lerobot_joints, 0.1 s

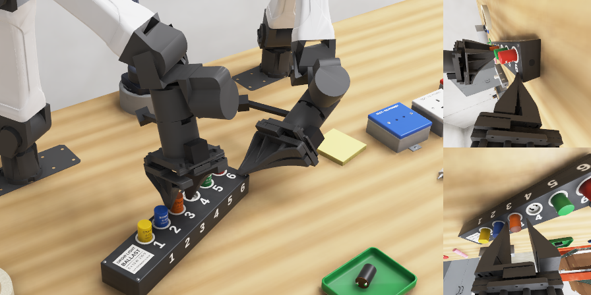R joints 26 2 116 46 98 26, 335 -168 61, 31 0 -95, 2 100 1, 36. L joints 32 17 131 -23 48 49, 331 -30 48, 16 -88 -44, 18 47 -87, 0. Camera 1039 -687 793, -61 53 -59, 63 77 3
{"right_j1.pos": 26.3, "right_j2.pos": 2.2, "right_j3.pos": 115.6, "right_j4.pos": 46.1, "right_j5.pos": 97.8, "right_j6.pos": 26.4, "right_grip.pos": 48, "left_j1.pos": 31.7, "left_j2.pos": 17.5, "left_j3.pos": 131.5, "left_j4.pos": -22.5, "left_j5.pos": 48.2, "left_j6.pos": 48.6, "left_grip.pos": 0}

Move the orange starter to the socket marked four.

{"right_j1.pos": 26.3, "right_j2.pos": 2.2, "right_j3.pos": 115.8, "right_j4.pos": 46.2, "right_j5.pos": 98.6, "right_j6.pos": 26.4, "right_grip.pos": 14, "left_j1.pos": 31.7, "left_j2.pos": 17.5, "left_j3.pos": 131.5, "left_j4.pos": -22.5, "left_j5.pos": 48.2, "left_j6.pos": 48.6, "left_grip.pos": 0}
